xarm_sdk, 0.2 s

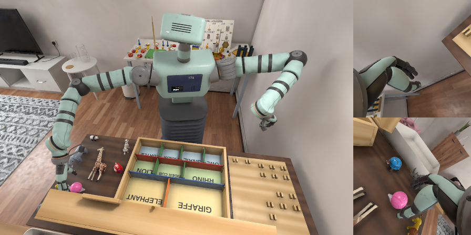R 537 -556 78, 0 0 -100, 100 -5 0, 72, tips 13 -3 104, 20 81 105, 6 81 106. L 333 403 160, -25 -3 -97, 13 -99 0, 15, tips 13 -25 104, 20 -53 105, 5 -53 105. Base. Camera 881 -86 818, -70 4 -71, 6 100 -1
right.set_servo_cartesian([536.9, -555.8, 78.0, 179.9, -0.1, 87.2])
right.set_gripper_position(757)
right.move_thumb(12.7, -3.1, 104.4)
right.move_index(19.8, 81.5, 105.5)
right.move_middle(5.8, 81.1, 105.5)
left.set_servo_cartesian([332.9, 403.3, 160.5, -179.9, 14.8, 7.5])
left.set_gripper_position(159)
left.move_thumb(12.6, -25.4, 104.5)
left.move_index(20.0, -53.1, 105.3)
left.move_middle(5.2, -53.1, 105.4)
base.move(0.0, 0.0, 0.0)

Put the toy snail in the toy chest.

right.set_servo_cartesian([537.7, -553.3, 59.7, 180.0, -0.1, 85.3])
right.set_gripper_position(698)
right.move_thumb(12.7, 0.9, 104.4)
right.move_index(19.8, 78.5, 105.5)
right.move_middle(5.8, 78.1, 105.5)
left.move_thumb(12.6, -25.5, 104.5)
left.move_index(19.8, -53.6, 105.7)
left.move_middle(5.2, -53.6, 105.3)
base.move(0.0, 0.1, 0.0)
